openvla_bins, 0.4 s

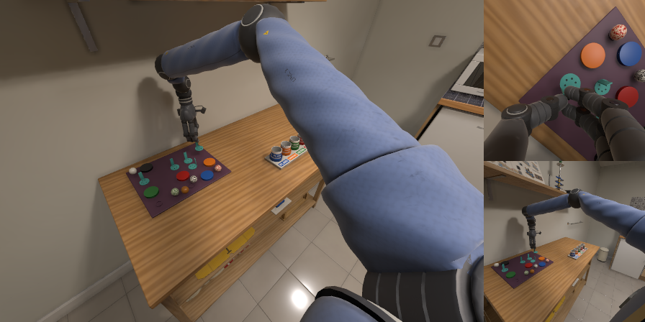R -241 -116 945, 7 82 56, -10 57 -82, 0, tips 0 -6 175, 15 9 177, -15 7 176. Base. Head -24 40. Camera 627, 0 -76 -64

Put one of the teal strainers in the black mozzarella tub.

127 124 124 128 128 128 0 128 128 128 128 128 128 128 128 128 128 128 128 128 128
